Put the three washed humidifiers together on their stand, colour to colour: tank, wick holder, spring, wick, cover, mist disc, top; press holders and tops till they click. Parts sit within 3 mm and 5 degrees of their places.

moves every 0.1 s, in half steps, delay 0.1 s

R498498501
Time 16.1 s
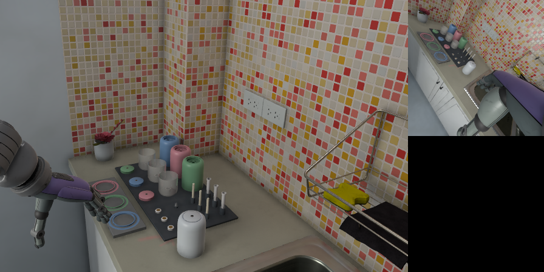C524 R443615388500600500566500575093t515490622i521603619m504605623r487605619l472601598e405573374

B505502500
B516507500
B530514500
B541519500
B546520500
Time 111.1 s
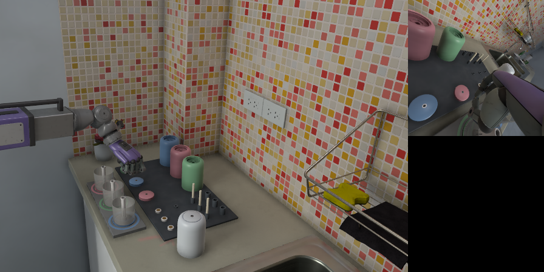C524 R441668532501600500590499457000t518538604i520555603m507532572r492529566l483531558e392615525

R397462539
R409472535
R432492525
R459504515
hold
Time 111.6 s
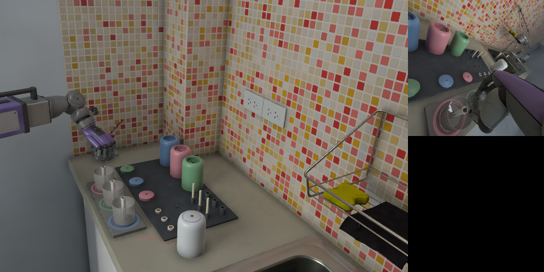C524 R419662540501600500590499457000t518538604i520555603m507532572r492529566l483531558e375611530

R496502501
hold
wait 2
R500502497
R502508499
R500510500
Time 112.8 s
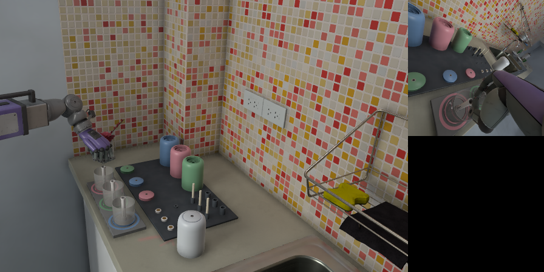C524 R418666541500600500590500457000t518538604i520555603m507532572r492529566l483531558e375615530

R500508497
R500508497
R499506498
R499504498
R499504498
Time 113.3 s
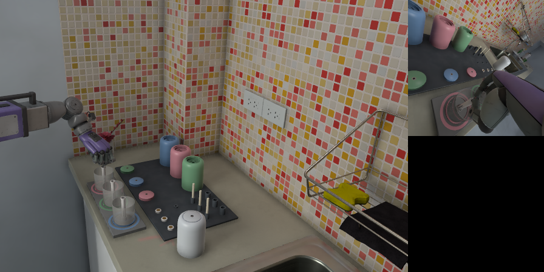C524 R418668541500600500590500457000t518538604i520555603m507532572r492529566l483531558e375616530

hold
R502502499
R502504499
Rt501502499i500495497r500501498
hold
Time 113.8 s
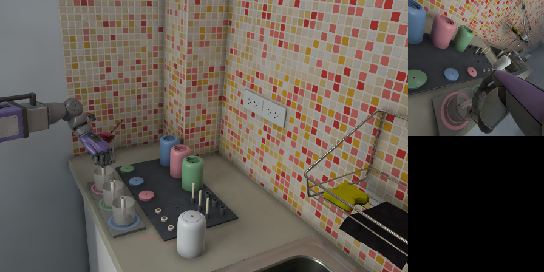C524 R418669541500600500590500457000t518538604i520555603m507532572r492529566l483531558e375617530

hold
Ri501497498r500500499
Rt500501499i500499499
Rt499500500i500501500r500499500l501500500
Rt500499500l500500499
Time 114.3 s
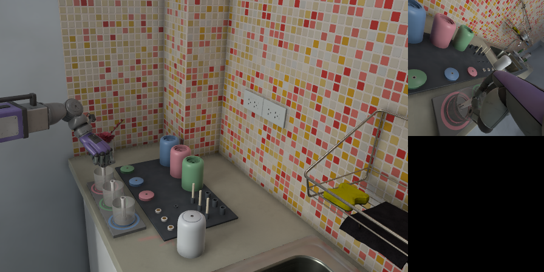C524 R418669541500600500590500457000t519537604i519556604m507532572r492529566l483531558e375617530

Rt500498500l499500500
Ri500501500l500500501
Rt500496500i499503501r500501500l500500501
Rt500493501i499508502m500501503r500500503l500500502
Rt500492501i499509501m500501507r499501505l500500507
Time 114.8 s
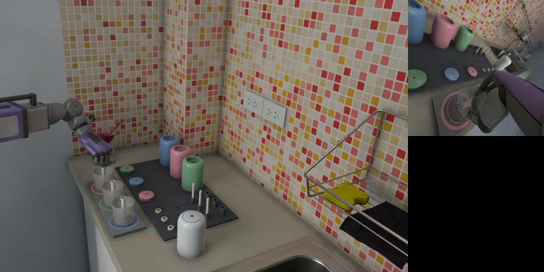C524 R418669541500600500590500457000t519534604i519559604m507532572r492529566l483531558e375617530

Rt499496500m500501506r499501506l500500505
Rt499500499m500500507r499502507l500501508
Rt499501499m500501506r500502506l500501506
Rm499503507r500501503l500501505
Rr500501502l500501504
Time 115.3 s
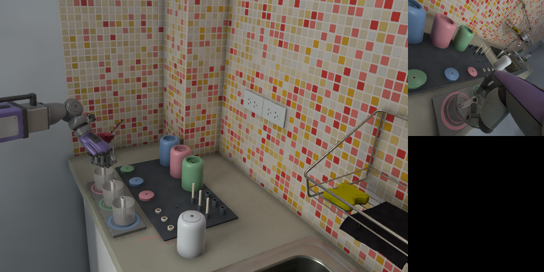C524 R418669541500600500590500457006t518529604i518567605m507534582r492531576l482532568e375617530

Rm500501502
Rm500501502r500500501
Ri500499500
hold
R505488496t500501500
R514466492t500504499i500497499m500499498r500499497l501500499
R543462484t500501500i500499500m500500499r500500499l500500501
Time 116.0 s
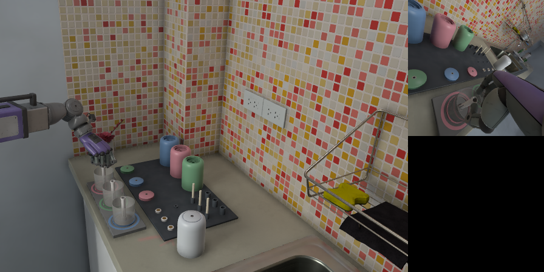C524 R418668541500600500590500457007t517529604i518566605m506536587r492532578l482532570e376615530

R579478472500498500500m500501500l500500501
R605496464m500501501r500500501
R613502461500496500500
R614504459
R615502457502496499500
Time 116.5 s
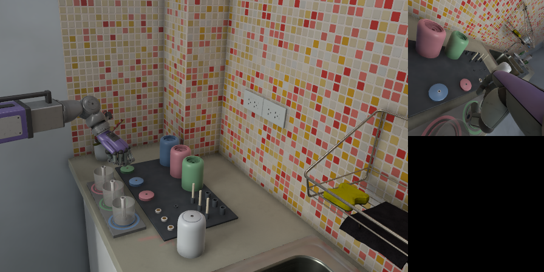C524 R440664534499600500591501459006t517530604i518565605m506537586r492531579l482532571e397613524

R616504459
R616502459500496497500
R613504461
R613504461499496498500
R615504460
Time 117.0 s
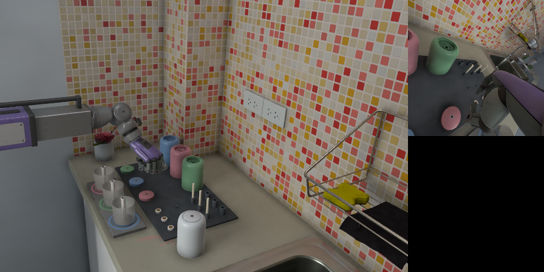C524 R469665524499600500592501461006t517530604i518565605m506537586r492531579l482532571e423614517

R616502459
R615502460502496499500
R613502461
R599508466500496497500
R573518474
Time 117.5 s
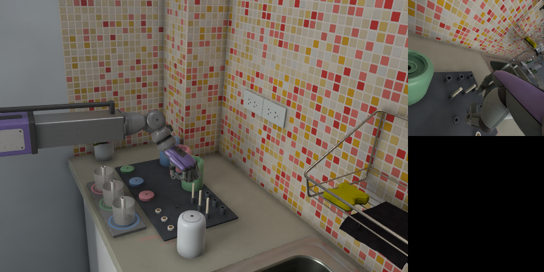C524 R497666514499600500593501464006t517530604i518565605m506537586r492531579l482532571e450615510

R541520485
R515512494
hold
hold
hold
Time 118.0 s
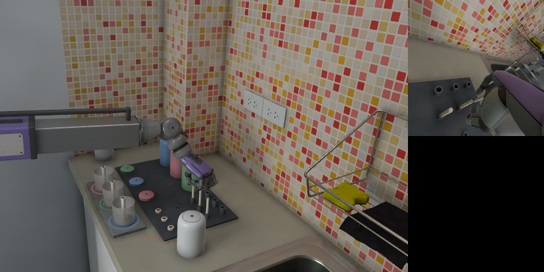C524 R505670512500600500593500464006t517530604i518565605m506537586r492531579l482532571e454618509

hold
hold
hold
R497496500
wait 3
R499510498
R499522498t500502500i500498500
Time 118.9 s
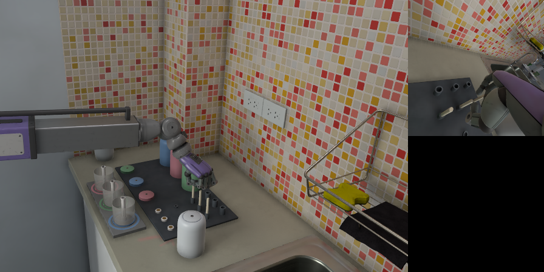C524 R505670512500600500593500464006t517530604i518565605m506537586r492531579l482532571e454618509

R499528498t500505500i500495499
R499526498
R500516500i501495499
Rt500502500i501495499
Ri501495499
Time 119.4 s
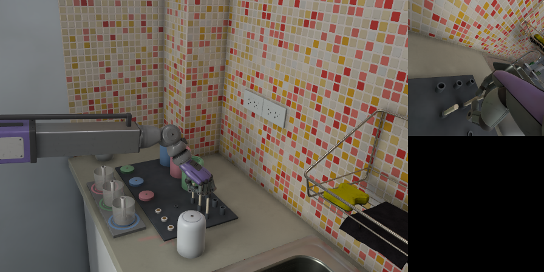C524 R505675512500600500593500464000t517535604i519559604m506537586r492531579l482532571e454623509

Rt500502500i500496499
Rt500503500i500496499
Rt500501499i500499499r500500499l501500500
Rt501502498i501497498m500498496r500499496l501500497
Rt501502497l502499496
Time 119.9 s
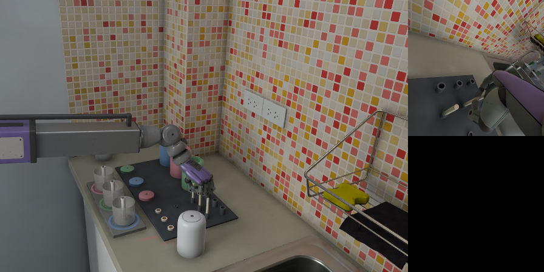C524 R505675512500600500593500464000t517536604i519556603m506536586r492531578l482532570e454623509

Rt501504498i501496498m500498496r500499496
Rm500498496r500499496l501499496
Rt500503499m500498496r500499496l501499496
R499486498m500499496r500499496l501499496
R499464498i501495497m500499496r500499496l501500497
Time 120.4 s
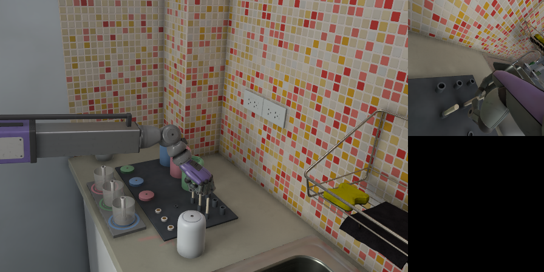C524 R505675512500600500593500464000t518537604i520556603m506533579r492530572l483530563e454622509

R492444499m500499496r500499496l501500498
R480434497500502500500
R459436495500508500500i500496498m500500497r500500496l500501498
R434436491500514500500
R414438491500516500500
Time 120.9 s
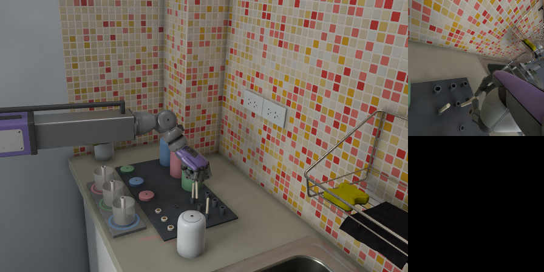C524 R498660512500600500592500460000t518537604i520556603m506532574r492529568l483531559e447610509

R408440490500518500500m500500498r500500497
R418448491498516501500
R435458493498512501500
R458472494500508503500
R480486497
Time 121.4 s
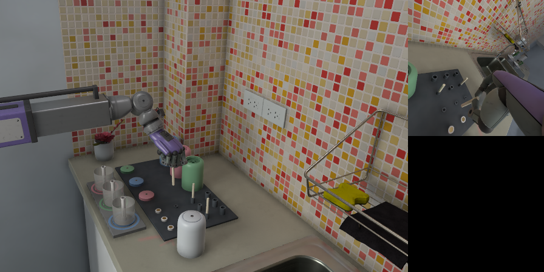C524 R480649510500600500586500450000t518537604i519556603m506533572r492529566l483531559e431600509

R494496499500502500500
hold
R499498498500500500500
R495498496
R475498486
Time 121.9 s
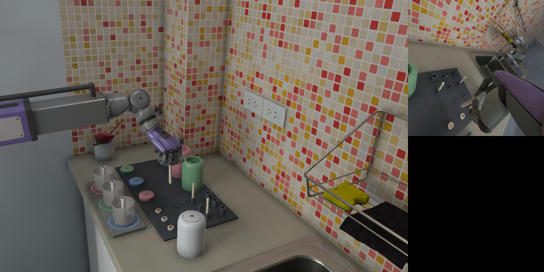C524 R479648510500600500586500449000t518537604i519556603m506533572r492529566l483531559e431600509

R452498476501500502500
R426496463
R407496454501500502500
R396496450502500503500
R398496449
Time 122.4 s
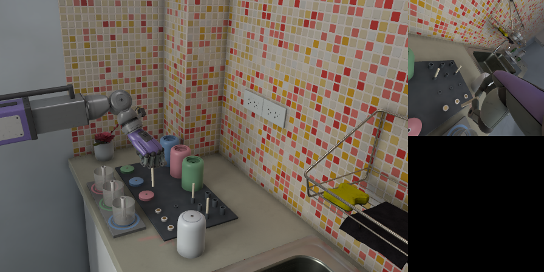C524 R461648501499600501586501449000t518537604i519556603m506533572r492529566l483531559e413599500

R408498453
R424502461500500503500
R449512475
R475520486
R492524496
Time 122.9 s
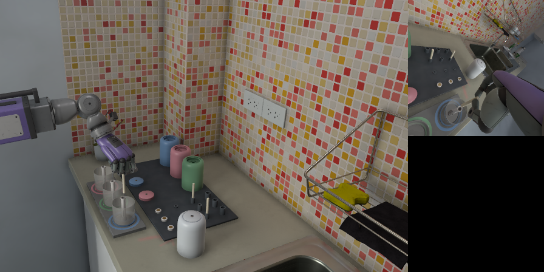C524 R445650493498600502586503449000t518537604i519556603m506533572r492529566l483531559e398601492

R499522498
R500520500
R500518500
R500512500
hold
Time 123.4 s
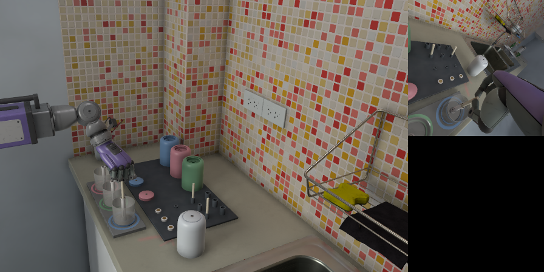C524 R445655493498600502586503449000t518537604i519556603m506533572r492529566l483531559e398605492

hold
hold
R499524498
R500552500
R500564500
R500558500t500502498
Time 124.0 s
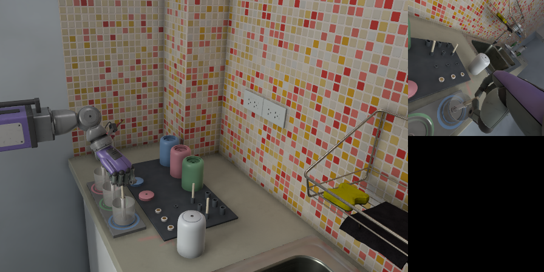C524 R445662493497600501586503449000t518537604i519556603m506533572r492529566l483531559e398612492

R499536498t500501499i500499499r500500499
Rt500499500i500501500r500500501
Rr499500500
Rt500498500r500500499
Ri500501500r500500499
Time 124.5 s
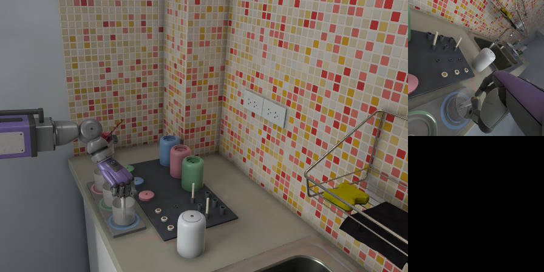C524 R445668493498600502586503449000t518536604i519557604m506533572r492529567l483531559e398616492

R500500500t500496501i499503501
Rt500493500i499508502m500501503r500500503l500500502
Rt500493499i499509501m500502506
Rt500496499i499506500m500502507r499500503l500499506
Rt499499500m500502506r499500503l500500505
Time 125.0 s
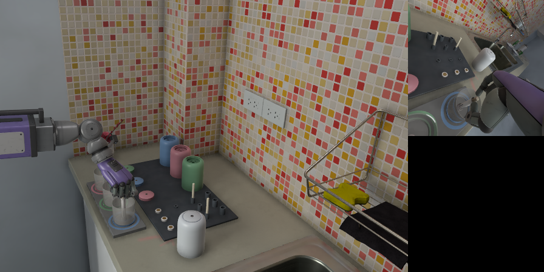C524 R445668493498600502586503449006t518529604i518565605m507534576r492529569l483531561e398616492

Rm500500507r499501503l500500506
Rt500501500m500501506r500501503
Rm500501505r500501503l500500504
Rr500501503l500501502
Rm500501502r500501503l500501502
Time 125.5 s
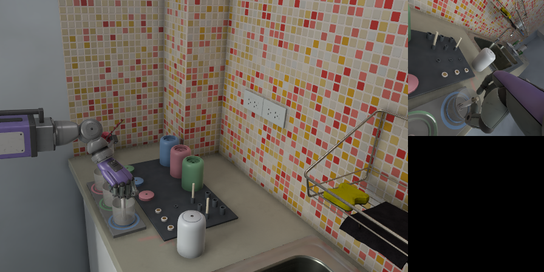C524 R445668493498600502586503449007t518529604i518567605m507535586r492531576l482531568e398616492

Rl500501502
Rl500501502
R502484499l500501502
R502456499
R527450503t500501500i500499500
R568468507t500504499i501496499m500499497r500499497l501500499
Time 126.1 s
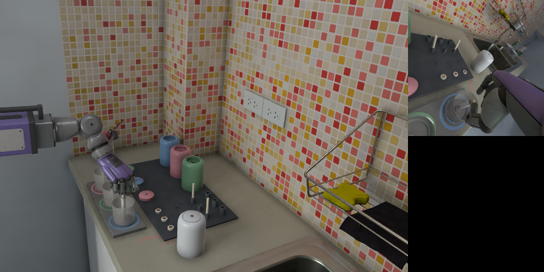C524 R446662493498600502586503449007t518529604i518566605m507536587r492531578l482532570e399611492

R607494513t500501500i500499500m499500500r499500500l501500501
R622506514l500500501
R622510514500500497500m500501502
R622510514499500496500
R622510514
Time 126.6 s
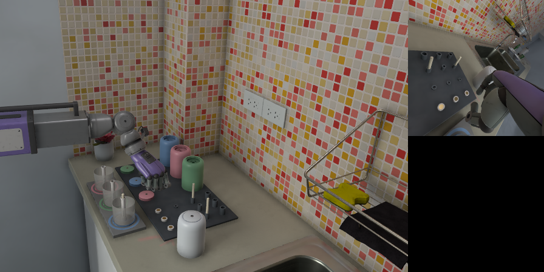C524 R475663497498600501586503449005t518531604i518565605m506536587r491531578l481532570e427611497

R622510514
R622512514499500496500
R621512513
R606516512
R576524509
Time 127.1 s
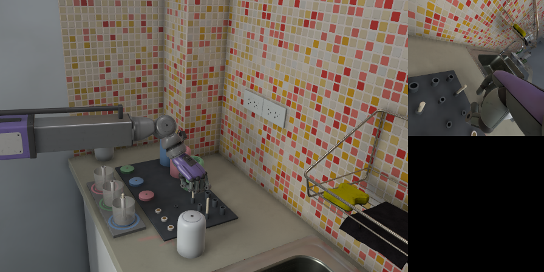C524 R505666500499600500586501449005t518530604i518565605m506536587r491531578l481532570e456614502

R544524505
R517512503
hold
R499498498499500498500
R499498498
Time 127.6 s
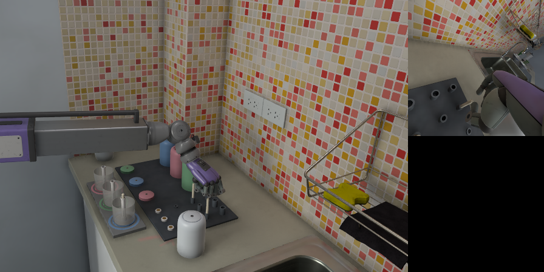C524 R511669501500600500586500449005t518530604i518565605m506536587r491531578l481532570e461618503

hold
R497500500
R499510498
R499520498t500501500i500499500
R500526497t500505500i501495499
R499526498
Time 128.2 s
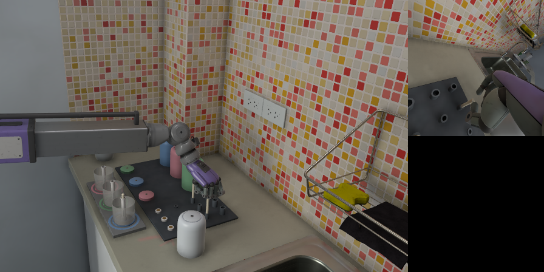C524 R511672501500600500586500449005t518531604i518565605m506536587r491531578l481532570e461621504

R499516498i501496499
Ri501496499
Rt500501500i500496499
Rt500502500i500496499
Rt500503500i500496499
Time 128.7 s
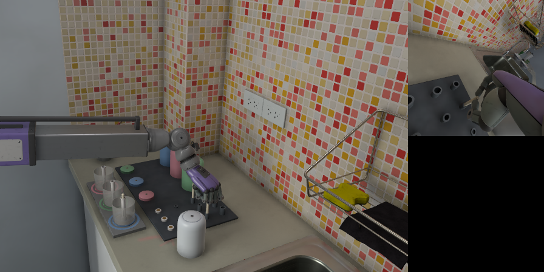C524 R511675501500600500586500449000t518536604i519558603m506536587r491531578l481532570e461623503

Rt500501500i500500501
Rt500501498i500498499m500500499r501500498l501500499
Rt501502498i501497498m500498496r501499496l502499496
hold
Rt500504499i501496498m500498496r500499496l502500496
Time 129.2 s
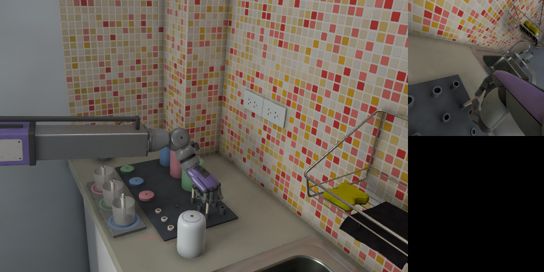C524 R511675501500600500586500449000t518537603i519557603m507535585r492531576l482531568e461623503

Rm500498496r500499496l502500496
R499484498m500498496r500499496l501500496
R499460498m500499496r500499496l501499496
R488440501m500499496r500499496
R469432505500498500500m500499496r500499496l500500497
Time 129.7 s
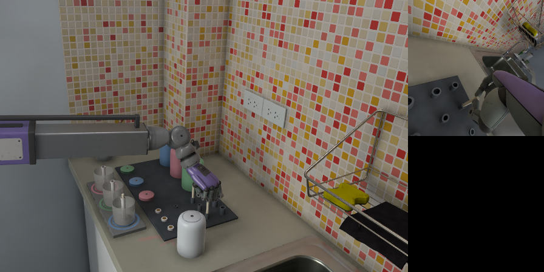C524 R511671501500600500586500449000t518538604i520556603m507533579r492529571l483530562e461617503

R442434513500496500500
R416438517500494500500m500500497r500500497
R397442522500492500500
R391444521500492500500
R403450520501492502500m500500498r500500497
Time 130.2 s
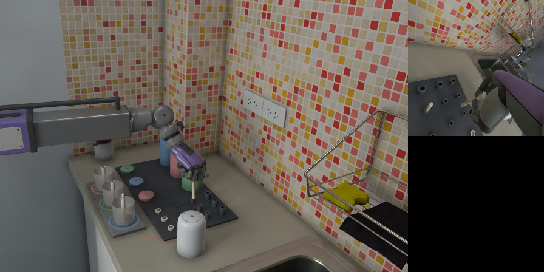C524 R493656505500600500588499453000t518537604i520556603m507532574r492529567l483531559e440605505

R423460517501494502500
R450474510501496502500
R475486503
R493496500
hold
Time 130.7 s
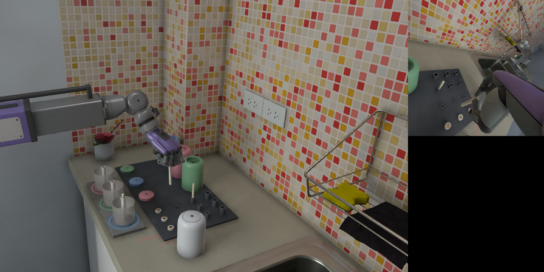C524 R479648508500600500590500456000t518537604i520556603m507532573r492529566l483531559e430600506

hold
hold
hold
R500498497
hold
hold
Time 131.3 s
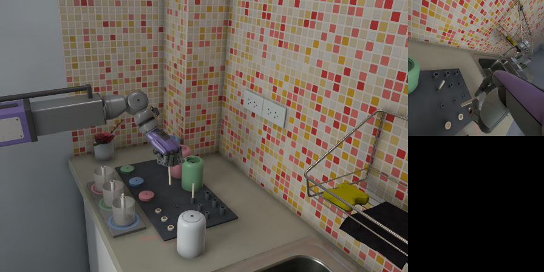C524 R479648508500600500590500456000t518537604i520556603m507532573r492529566l483531559e430600505

R499500498
hold
hold
R474498502
R446496508
R416496515501500502500
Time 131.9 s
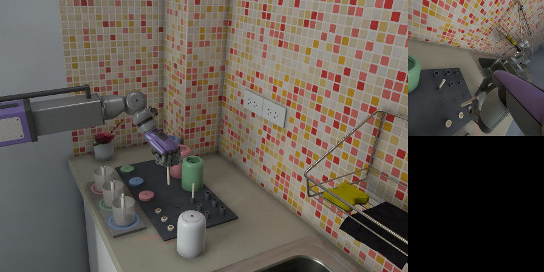C524 R475649508500600501590500456000t518537604i520556603m507532573r492529566l483531559e425600506

R400496519
R393496520501500504500
R388496520
R390498519502500503500
R390498519502500503500
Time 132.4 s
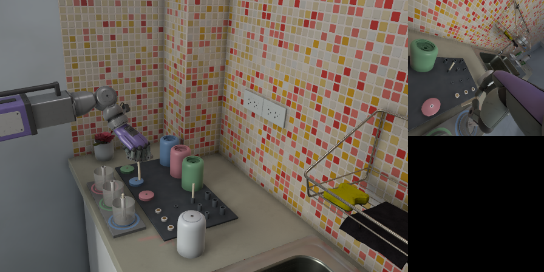C524 R448648513498600501590502456000t518537604i520556603m507532573r492529566l483531559e402600508

R403498517
R421502514501500504500
R449512508
R475520503t501504498r499501498
R493524500
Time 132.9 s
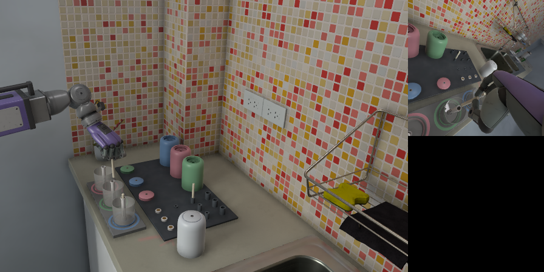C524 R431650516497600502590504456000t518538604i520556603m507532573r492529566l483531558e387601509

R500522500
R500520500
R500518500
R499510498
hold
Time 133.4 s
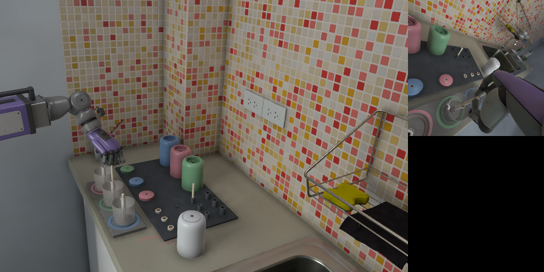C524 R431655517496600502590504456000t518538604i520556603m507532573r492529566l483531558e387605509

hold
hold
R502526499
R502552499
R500566497
R499558498t501503498i500497499r500500499
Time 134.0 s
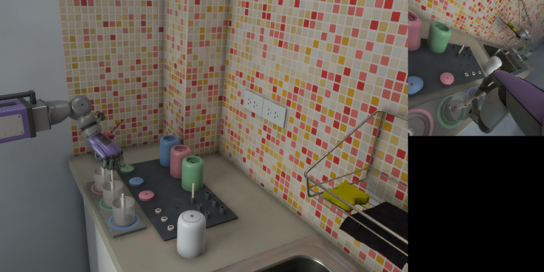C524 R431662517496600502590504456000t518538604i520556603m507532573r492529566l483531558e387612509

R499536498t500501500i500499500
R499514498t500499500i500501500r499500500l499500500
Rr499500500l499500500
Rt500499500i500501500r500500499l501500500
R500498500t500499500i500501500r501500500l501500500
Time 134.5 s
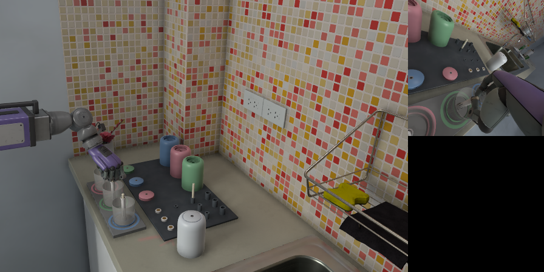C524 R431669516496600502590504456000t518536604i519558604m507532573r491529566l481531558e387616509

Rt500496500i500503500
Rt500493501i499507501m500501504r500500503l500500504
Rt499493500i498508501m500502509r499500505l500500505
Rt499496500m500502510r499499506l501500506
Rm500503509r500500505l500501507
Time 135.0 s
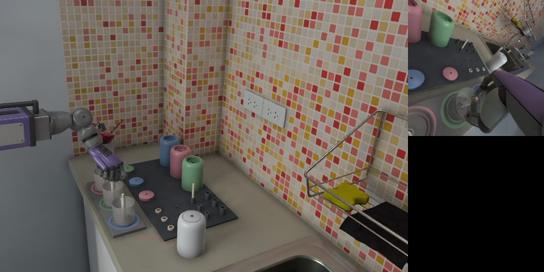C524 R431669517496600502590504456005t518529605i518565605m507533578r492529570l482530562e387616509

Rr500501503
Rr500501503l500502504
Rm499501502r500501503l500501502
Rl500501502
Rr500501502l500501502
Rm500500501l500500503
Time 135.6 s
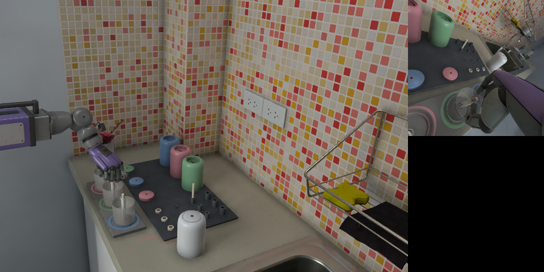C524 R431669517496600502590504456008t517529604i518567605m506536586r492531578l482532570e387616509

Rl500500501
R500486497l501500501
R500462497
R520454500t500501499i500499500
R554464505500498500500t500504498i500497499m500499498r500500498l501500499
R586486509499496498500t500501499i500499500m500501500r499500500l500500501
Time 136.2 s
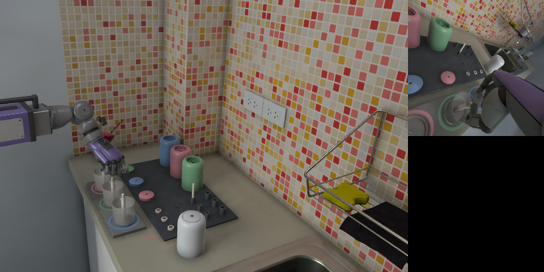C524 R436662517496600502590504457006t517530604i518566605m506536586r492531578l482532570e391610509

R603500508500496497500t500503499i500497499m500500499r500500498l500500499
R608508508500496497500t500499501i500500501m500501501r500500501l500500501
R610508508500496497500
R609508509498496497500
R610510508499496496500
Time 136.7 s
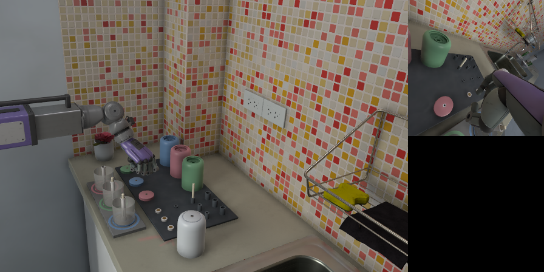C524 R462663519497600501592503460006t517530604i518565605m506536586r492531578l482532570e415611513

R609510509499496496500
R608510508500496497500
R609510509500496497500
R609510509500496497500
R592514507499496496500
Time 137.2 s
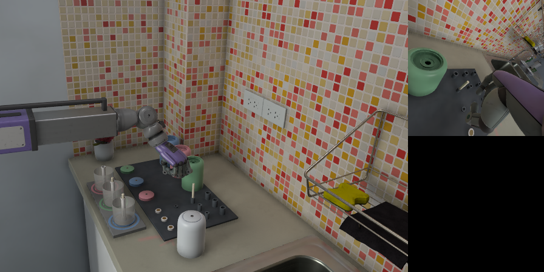C524 R490665522499600501593502463006t517530604i518565605m506536586r492531579l482532570e441614517

R562522504
R534522502
R513512501
hold
hold
